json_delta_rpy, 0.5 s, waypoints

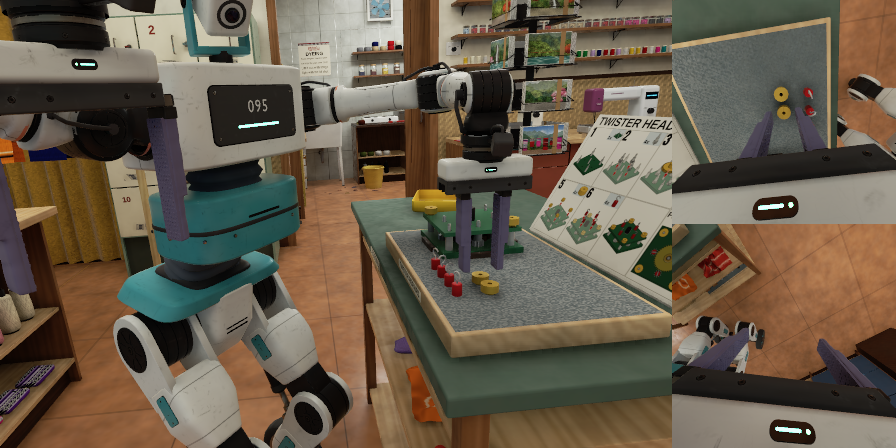R 330 -386 218, 0 0 -100, 0 -100 0, 128. L 517 88 71, 0 0 -100, -77 -63 0, 42. Base. Camera 707 -564 333, -56 78 -28, 82 57 -6

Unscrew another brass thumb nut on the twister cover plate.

{"right": {"position": {"x": -0.1, "y": 0.0, "z": 0.0}}, "left": {"position": {"x": 1.5, "y": 36.4, "z": 59.1}, "rotation": {"roll": 0.2, "pitch": 0.1, "yaw": -28.4}}}
